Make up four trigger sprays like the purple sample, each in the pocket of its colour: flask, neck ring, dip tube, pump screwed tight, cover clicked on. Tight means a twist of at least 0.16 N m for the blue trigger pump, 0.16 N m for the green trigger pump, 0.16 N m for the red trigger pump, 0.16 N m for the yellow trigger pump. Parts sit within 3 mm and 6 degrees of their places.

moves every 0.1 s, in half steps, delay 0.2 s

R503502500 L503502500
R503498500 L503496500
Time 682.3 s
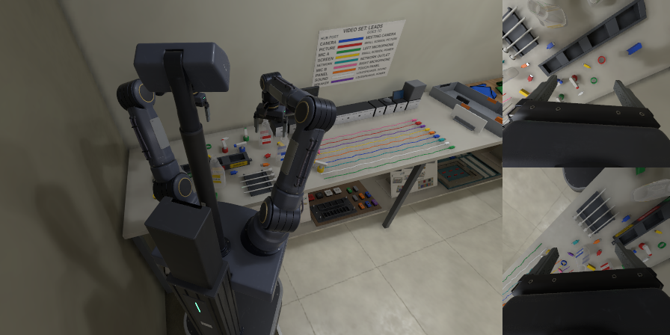C542 R516660481500600500405500532110e542592408 L430662517500600500405500532110e404593445

R502486501e499482502 L502484501e500482500
R502468501e499464502 L503468503e500464500
R502454501e499454502 L504454501e500454500
R504450501e500456500 L503448500e500456500
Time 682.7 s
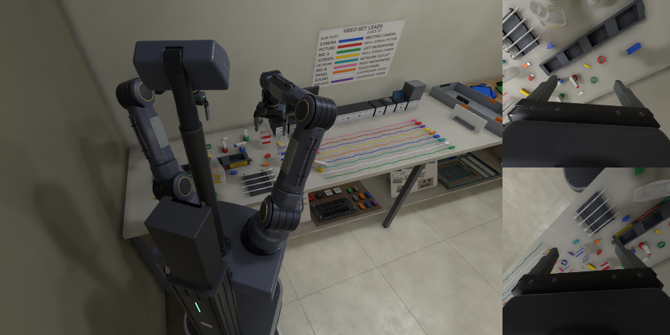C542 R516657481500600500405500532110e542591408 L430659517500600500405500532110e404591444

R504454501e500458500 L503452500e500458500
R503460500e499458502 L503460500e500460500
R503464500e499458502 L504464501e500458500
R503470500e499458502 L502470501e499458502
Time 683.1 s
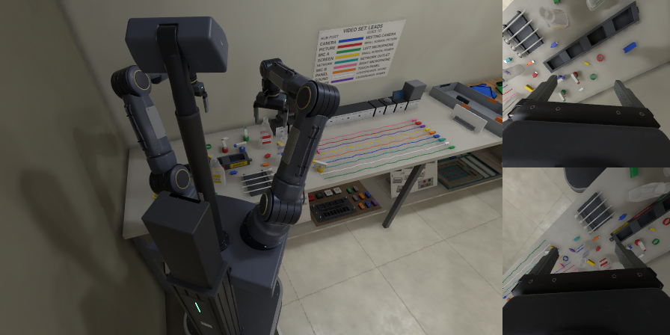C542 R516647481500600500405500532110e542581408 L430648517500600500405500532110e404582444

R504482501e500466503 L502482501e500466503
hold
hold
hold
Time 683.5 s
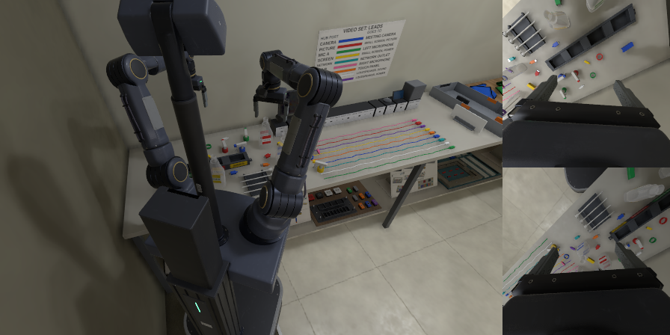C542 R516641481500600500405500532110e542573408 L430642517500600500405500532110e404573445

hold
R502502501
B501497501
B505487503
B511474507
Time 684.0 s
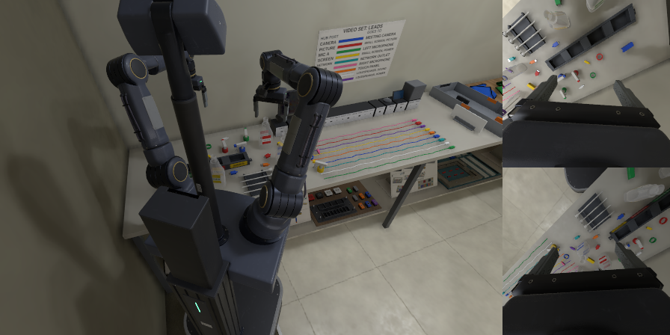C542 R516641481500600500405500532110e542573408 L430643517500600500405500532110e405573445

B516461510
B520451512
B521446513
B522445514
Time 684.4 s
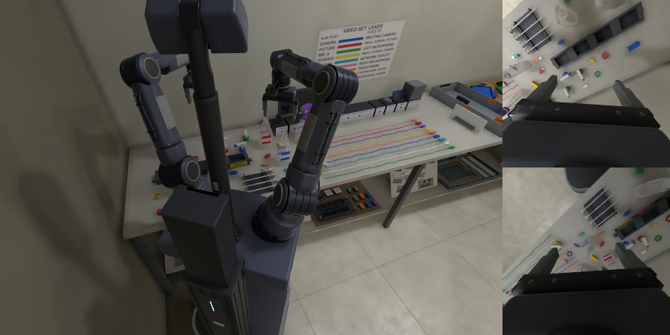C542 R527641483500600500405500530110e552573410 L441643518500600500405500530110e414573444

B522447514
B520451513
B516461510
B512472508
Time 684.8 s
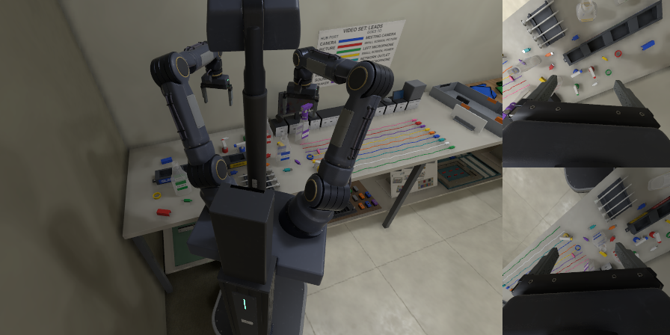C542 R548641487500600500403500526110e576573415 L461643518500600500404500526110e437573444

B506485504
hold
hold
hold
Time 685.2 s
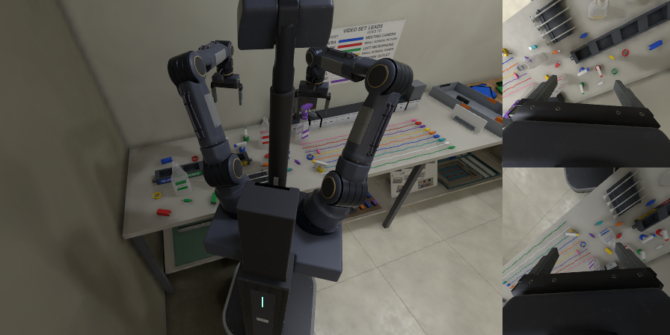C542 R558641489500600500403500524110e589573418 L469642518500600500403500525110e449573443

hold
hold
hold
R512506486 L515508497500498500460
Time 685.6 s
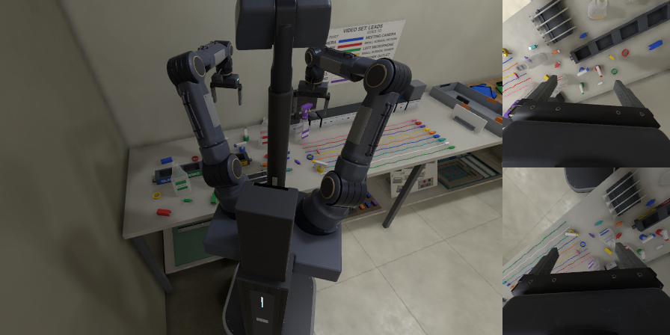C542 R557641489500600500403500524110e589573418 L469643519500600500403500525110e449573444

R528514471 L537516497500496500460
R553526448 L569528496500492500460
R571534430 L595538495500488500460
R585538417 L610544495500482500460
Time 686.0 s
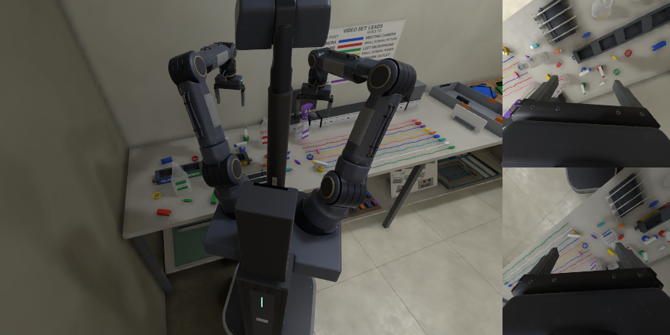C542 R561643485500600500403500524110e590572415 L474645519500600500403500522099e450573445

R589540413 L614548493500474500471
R587542414 L613548495500468500500
R587542414 L617550496501464498500
R577536424 L619550497503464500500
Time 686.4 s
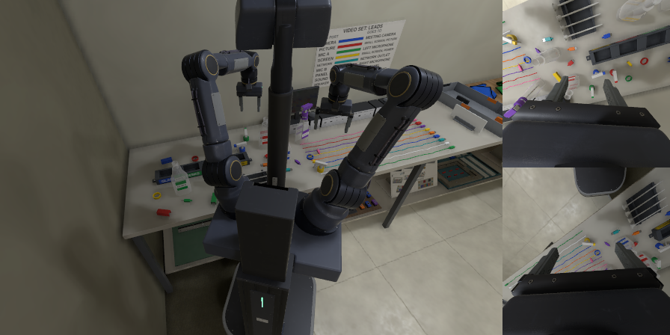C542 R579651468500600500403500524110e596570397 L497654517500600499400500507060e458575452

R561528439 L615550496501468498500
R542520457 L610558495501474498500
R525514474 L599564496501480498500
R510506488 L572570496501486498500
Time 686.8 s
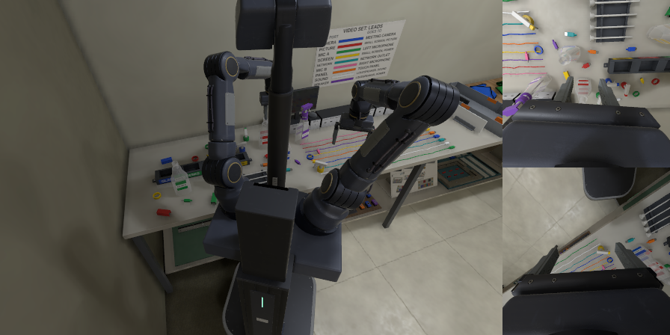C542 R594658453500600500403500524110e596569382 L523665517500600500402500482048e473579460

L544568498500490500500
L518554500
L506536500
L498518499
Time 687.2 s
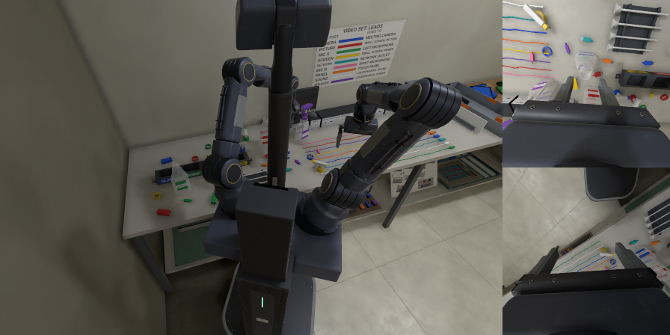C542 R596659451500600500403500524110e595569379 L537679516499600500404499472048e487586466

R500502497
hold
hold
hold
hold
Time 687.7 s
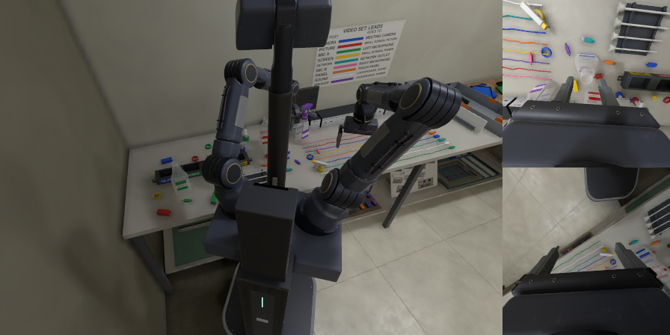C542 R596659451500600500403500524110e595569379 L537683516500600500404500472048e488587468

L498502499
L497502497
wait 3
L498516499
L497532500501502498500
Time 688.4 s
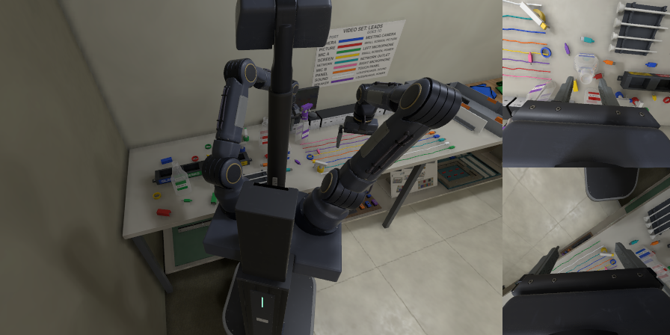C542 R596659451500600500403500524110e595569379 L537683516500600500404500472048e488587468

L496548499
L498552499500500500483
L498542499
L498522499
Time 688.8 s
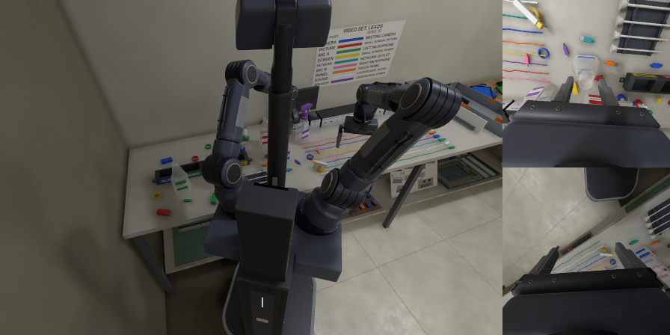C542 R596659451500600500403500524110e595569379 L536690516500600500404500473048e489589469

L498510499
hold
hold
L498500499501500498485
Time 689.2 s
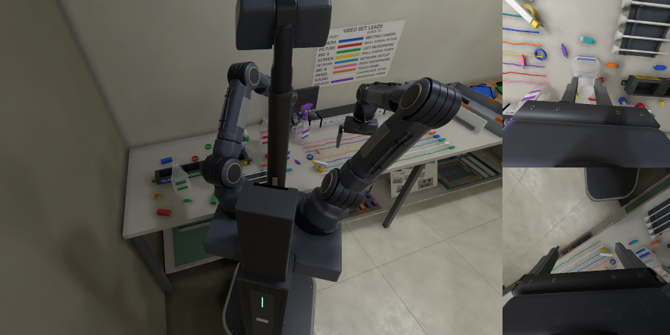C542 R596659451500600500403500524110e595569379 L536694516500600500404500473031e490591471

hold
L498500499500500500500
L500502497
L500502497
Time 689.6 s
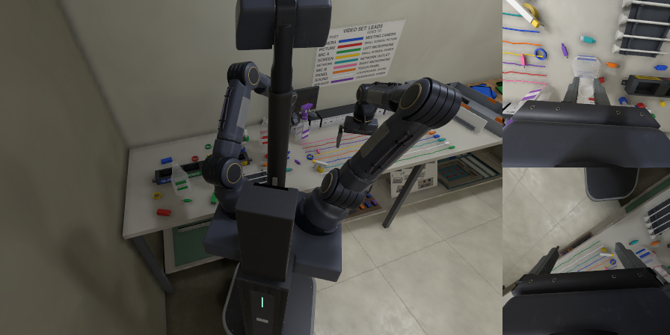C542 R596659451500600500403500524110e595569379 L536694516500600500404501473026e490591471

hold
hold
L498484499
L496466499
L481446494
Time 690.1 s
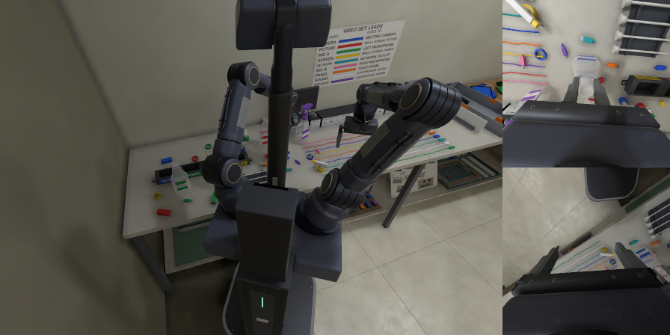C542 R596659451500600500403500524110e595569379 L536694516500600500404500473026e490591471

L460438492
L424446487
L395462484
R498502499 L378476479
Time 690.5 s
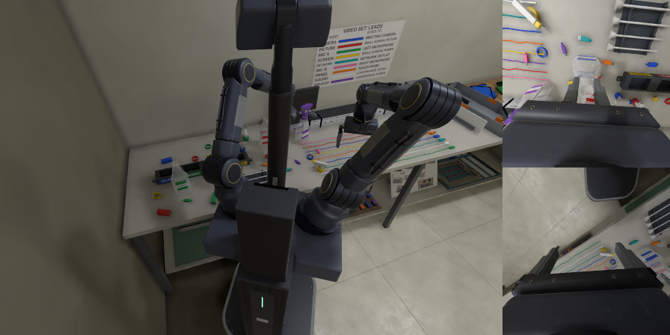C542 R596659451500600500403500524110e595569379 L532684516500600500404500473026e485586467

L376486478
L376492478
L376492478
L378492479
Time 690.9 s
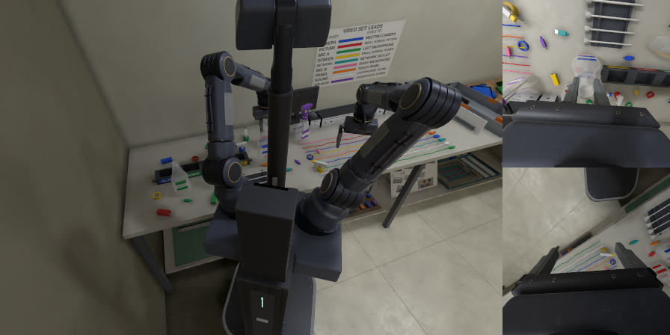C542 R596659451500600500403500524110e595569379 L508678512501600501404501473026e468578459

L378492479
L378492479
L375492479
L376492478
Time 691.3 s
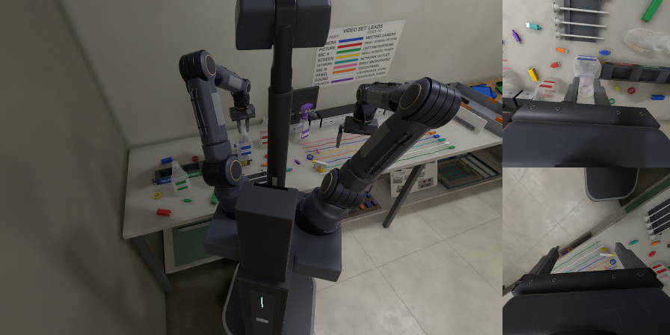C542 R596659451500600500403500524110e595569379 L482676508501600501404501473026e455574449

L381492479
L378492479
L378492479
L377492481
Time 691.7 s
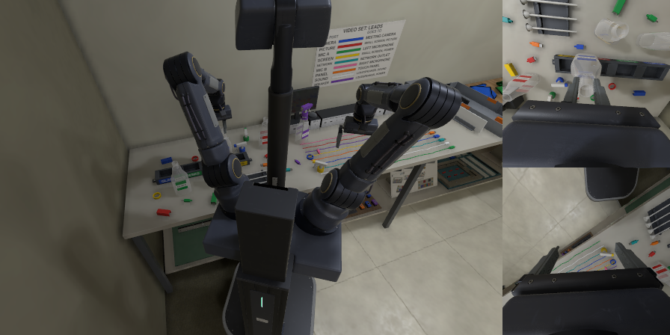C542 R596659451500600500403500524110e595569379 L456674504501600500404501473026e446572439

L377492481
L378492479
L381492479
L378494479
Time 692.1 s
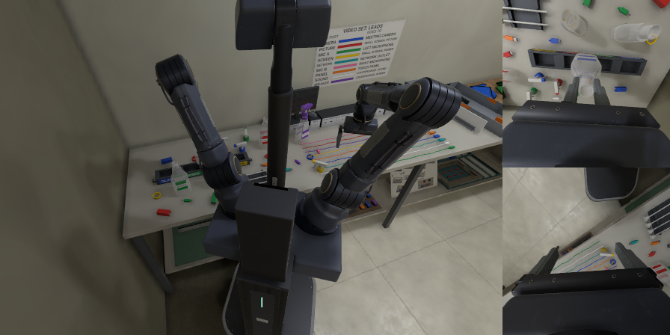C542 R596659451500600500403500524110e595569379 L429672500501600500404501473026e442572434

L376496478
L381504479
L387514481
L412532485
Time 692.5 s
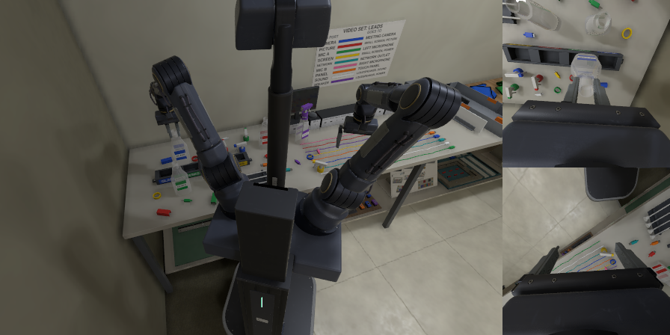C542 R596659451500600500403500524110e595569379 L403670495501600500404501473026e439574437

L443546490
L473542495
L493528499
L501516498
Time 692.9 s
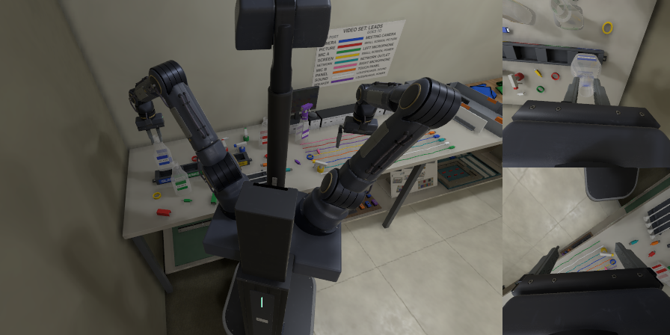C542 R596659451500600500403500524110e595569379 L384676492501600500404501473026e433580445

hold
hold
hold
L502502501
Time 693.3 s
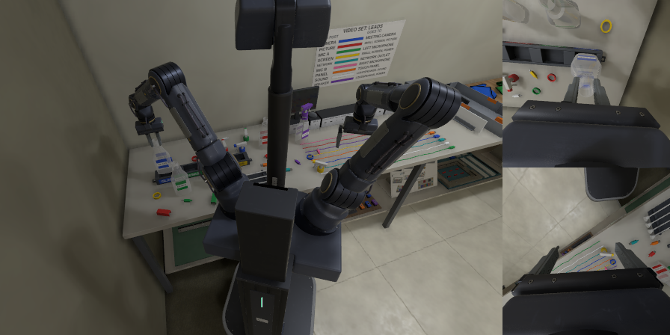C542 R596659451500600500403500524110e595569379 L383680492500600500404500473026e431581446

hold
L501502498
hold
hold
hold
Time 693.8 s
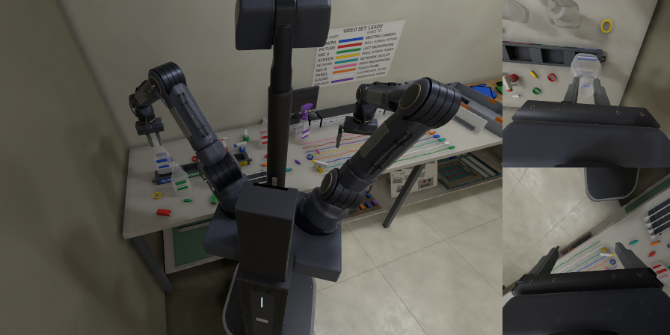C542 R596659451500600500403500524110e595569379 L383681492500600500404500473026e431581446

L503508500
L504518498502500501500
L504528498
L503532497502500501500
L501538498
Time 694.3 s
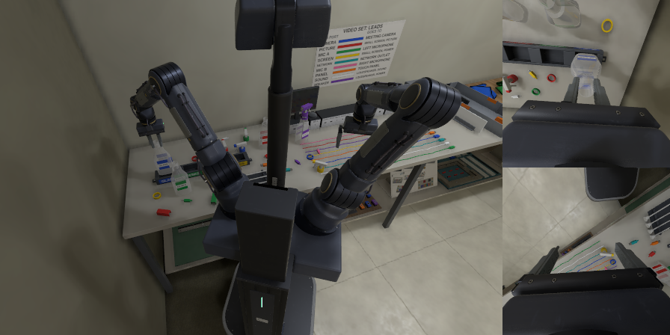C542 R596659451500600500403500524110e595569379 L383683492500600501404500473026e431582447

L501540498
L501534498
L498522499
L500512500
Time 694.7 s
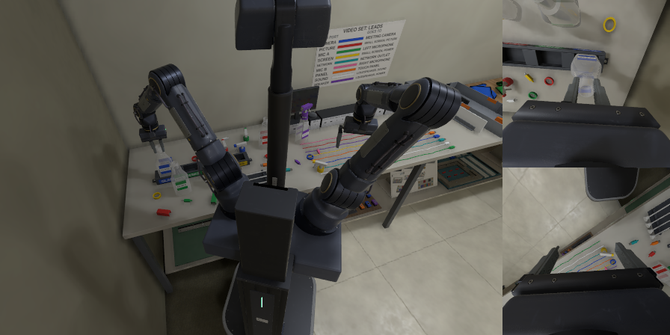C542 R596659451500600500403500524110e595569379 L384691492499600501404500473026e430584449

L501506498500500500516
hold
hold
hold
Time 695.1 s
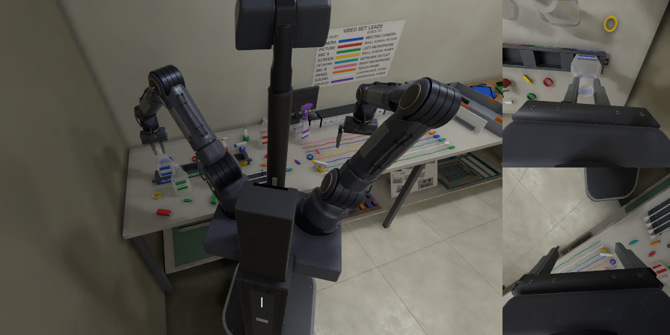C542 R596659451500600500403500524110e595569379 L384693492499600501404500473026e429585451

L500502500
hold
hold
hold
L500482497
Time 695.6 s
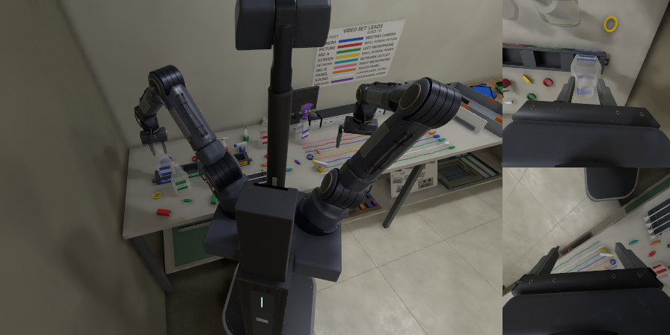C542 R596659451500600500403500524110e595569379 L384693492499600501404500473042e429585451

L503462497500500500506
L509436489
L521422479500498500500
L547430451500494500500
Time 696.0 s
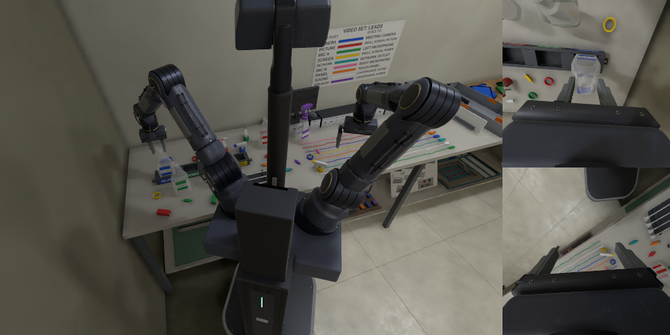C542 R596659451500600500403500524110e595569379 L384689492499600501404500473042e430583449

L573450425498490499500
L584472412497490497500
L582496415497490497500
L565524434
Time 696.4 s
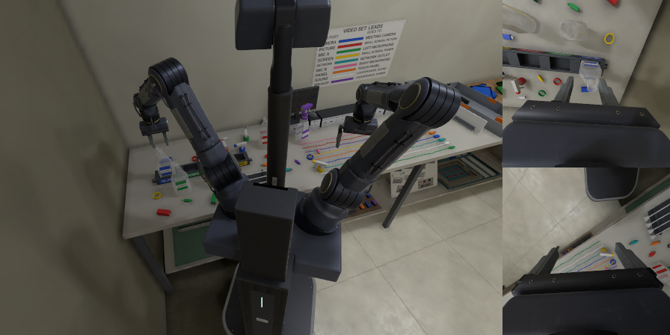C542 R596659451500600500403500524110e595569379 L393674482499600501405500469048e438573433

L542546457498496499500
L521548479
L507534492
L500520497
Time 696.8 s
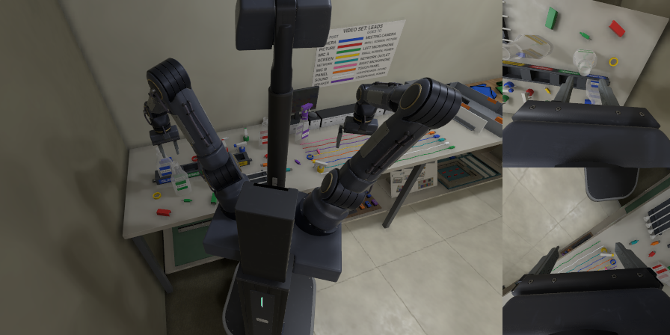C542 R596659451500600500403500524110e595569379 L407678468500600500407500464048e442569420

hold
L500502500
hold
hold
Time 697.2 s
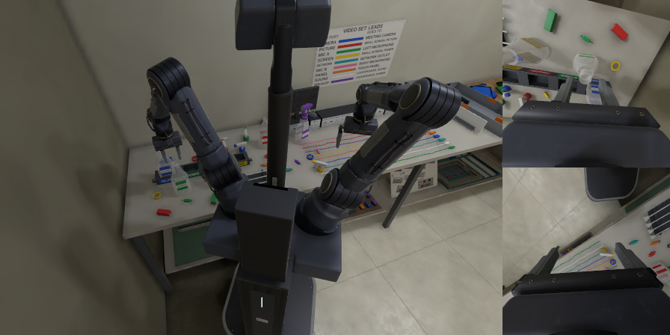C542 R596659451500600500403500524110e595569379 L407683467500600500407500464048e441570422

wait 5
L502516501500502500500
L503530503500504500500
L502546501500504500500
L500552500502502501483
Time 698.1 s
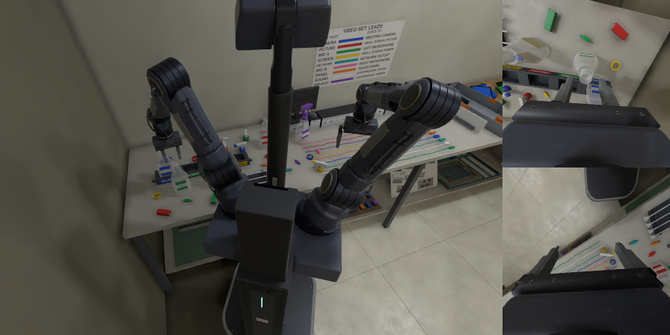C542 R596659451500600500403500524110e595569379 L408683468500600500407500464048e441570423

L500544500
L501524498
hold
hold
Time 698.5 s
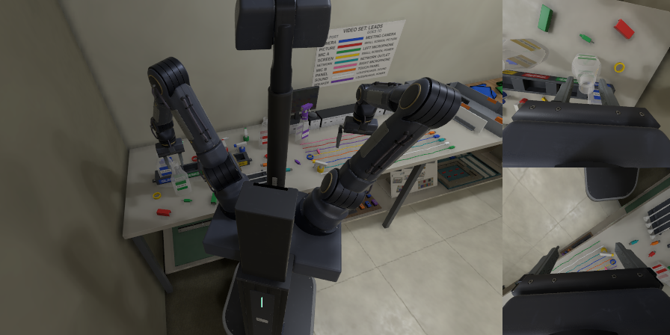C542 R596659451500600500403500524110e595569379 L408693468500600500406500466048e438573431

hold
L500502500500500500485
hold
hold
